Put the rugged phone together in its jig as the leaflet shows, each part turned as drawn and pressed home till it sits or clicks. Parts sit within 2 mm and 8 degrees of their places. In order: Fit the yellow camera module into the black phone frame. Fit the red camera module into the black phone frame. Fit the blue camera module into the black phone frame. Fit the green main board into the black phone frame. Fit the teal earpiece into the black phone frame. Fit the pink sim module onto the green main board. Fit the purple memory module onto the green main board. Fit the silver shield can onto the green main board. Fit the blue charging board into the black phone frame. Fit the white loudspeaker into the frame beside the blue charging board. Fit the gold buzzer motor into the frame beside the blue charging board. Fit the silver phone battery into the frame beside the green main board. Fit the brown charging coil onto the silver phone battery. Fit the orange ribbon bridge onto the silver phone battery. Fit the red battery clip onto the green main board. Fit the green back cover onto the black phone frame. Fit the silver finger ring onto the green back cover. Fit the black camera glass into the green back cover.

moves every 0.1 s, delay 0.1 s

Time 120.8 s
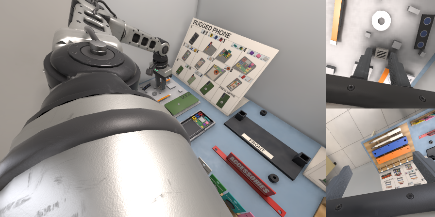C549 R585495185500600500460500592110e551473131 L499619394500600500431500573030e455526351 E566549

hold
hold
L500500500500500500488
hold
hold
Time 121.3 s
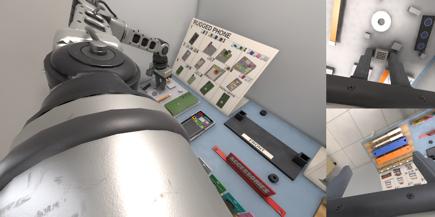C549 R585495185500600500460500592110e551473131 L498620394500600500431500572025e455526351 E566549

hold
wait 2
L500493500
L500487499
L503487491500501500500
L507490481
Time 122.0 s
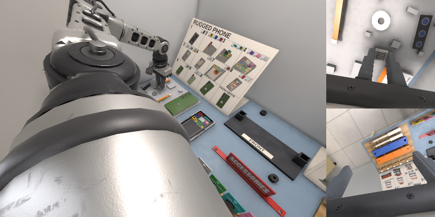C549 R585494185500600500460500592110e551473131 L498617394500600500431500572021e453526350 E566549

L511490467500502500500
L515489456499503500500
Re500500500 L516491451499502500500e488500494
L517494450499502500500
L518496449500503500500
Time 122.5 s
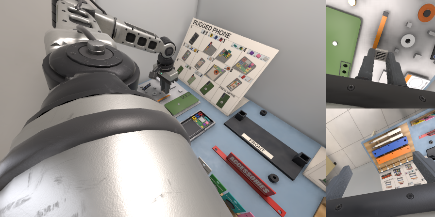C549 R585495185500600500460500592110e551473131 L505611375500600500434500575021e447524347 E566549

L516498449499503500500
L517499450499503500500
L517500450
L517502449500502500500
L517504450500503500500
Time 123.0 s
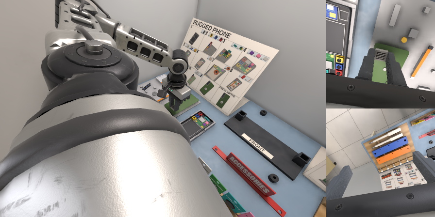C549 R585494185500600500460500592110e551473131 L514610347500600500437500578021e449524349 E566549

L516506450499503500500
L516507452499502500500
L512508462499502500500
L508507475
L504504487
